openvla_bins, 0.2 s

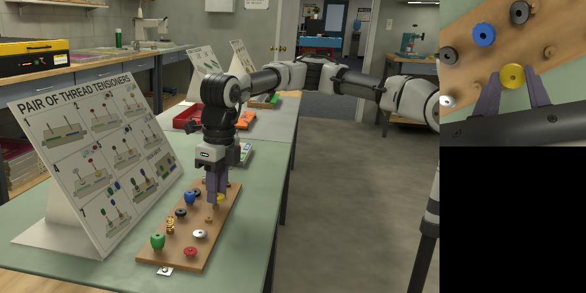R -6 102 809, -3 95 31, 48 -26 84, 32. Camera 399, 3 -95 -32

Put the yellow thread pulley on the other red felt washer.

132 107 145 128 128 128 59
